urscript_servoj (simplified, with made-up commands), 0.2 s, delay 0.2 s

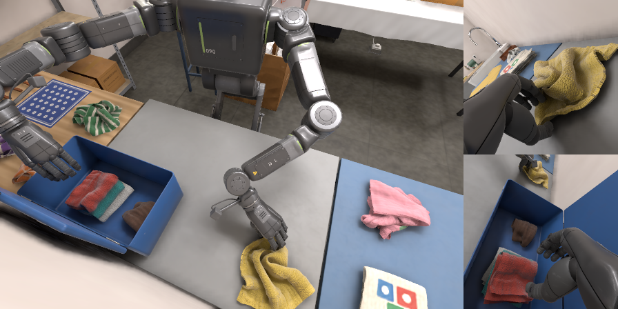R joints 95 41 -76 55 107 -83 -52, 605 -291 1011, -3 -8 -100, 40 91 -9, 53, tips 15 12 124, 21 80 126, 4 80 125, -12 81 121, -27 83 110. L joints 72 29 -88 74 22 -94 109, 618 289 803, 16 25 -95, -51 -80 -30, 37, tips 15 -22 124, 21 -73 125, 4 -76 125, -13 -73 122, -28 -75 109. Torso joints 266. Base. Camera 786 221 1514, -53 -14 -84, -25 97 0
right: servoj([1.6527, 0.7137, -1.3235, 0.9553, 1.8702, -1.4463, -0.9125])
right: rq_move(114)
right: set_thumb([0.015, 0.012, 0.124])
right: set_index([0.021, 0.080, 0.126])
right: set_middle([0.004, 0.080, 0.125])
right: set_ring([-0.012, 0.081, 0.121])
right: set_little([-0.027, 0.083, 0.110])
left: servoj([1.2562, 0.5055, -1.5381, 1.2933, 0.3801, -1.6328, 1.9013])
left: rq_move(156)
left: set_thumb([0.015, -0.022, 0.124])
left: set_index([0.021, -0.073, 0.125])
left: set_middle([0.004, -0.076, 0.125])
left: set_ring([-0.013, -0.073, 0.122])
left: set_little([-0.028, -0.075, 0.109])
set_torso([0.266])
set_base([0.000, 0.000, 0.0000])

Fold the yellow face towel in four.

right: servoj([1.6532, 0.7148, -1.3234, 0.9575, 1.8701, -1.4463, -0.9113])
right: set_middle([0.004, 0.081, 0.125])
right: set_ring([-0.012, 0.082, 0.121])
left: servoj([1.2543, 0.5375, -1.4712, 1.2734, 0.4928, -1.5535, 1.8152])
left: rq_move(182)
left: set_thumb([0.015, -0.027, 0.123])
left: set_index([0.021, -0.069, 0.124])
left: set_middle([0.004, -0.071, 0.124])
left: set_ring([-0.013, -0.067, 0.122])
left: set_little([-0.028, -0.070, 0.109])
set_base([0.000, 0.000, 0.0001])
